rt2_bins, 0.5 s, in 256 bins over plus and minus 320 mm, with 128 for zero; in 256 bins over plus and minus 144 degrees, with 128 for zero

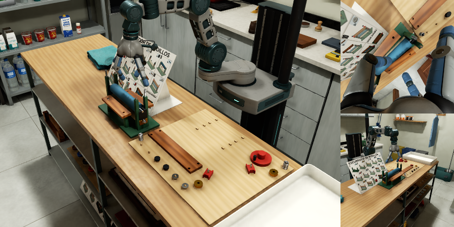R 625 -105 231, 10 -2 -100, 100 1 10, 45, tips 0 -31 157, 124 0 138, 0 33 158, -124 0 138. Base. Camera 1209 986 875, -48 -67 -56, -81 59 0

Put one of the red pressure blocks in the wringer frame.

0 124 181 119 130 131 117 203 128 128 128 128 128 128 128 128 128 128 128 128 128 128 128
